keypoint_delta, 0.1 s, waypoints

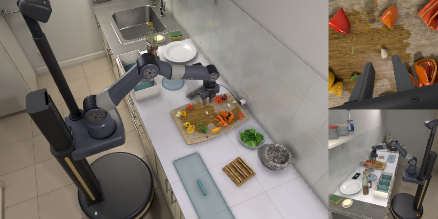R 206 1117 974, 1 100 0, 89 0 46, 29. Base. Camera 1226, -3 77 64, 100 4 0

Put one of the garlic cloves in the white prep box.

R510553494505500502497499498 B500500500
